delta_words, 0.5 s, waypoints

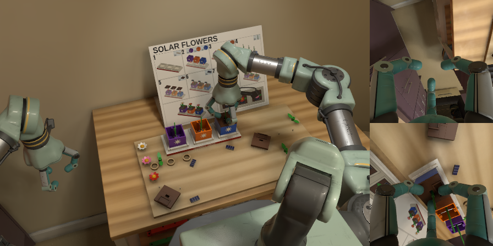R 117 767 745, 2 100 -7, -68 -4 -73, 32, tips 0 -25 130, 20 12 130, -20 12 130. L -365 701 476, 1 100 0, 82 -1 57, 42, tips 0 29 133, 25 -14 133, -25 -14 133. Base. Camera 847, -2 73 69, 100 3 0

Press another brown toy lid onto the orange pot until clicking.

R up 13 near 2 tipaway 0 open 17t500493503i508504503m493503503 L right 0 tipaway 0 open 1t500500501i501500500m499500500 B500500500
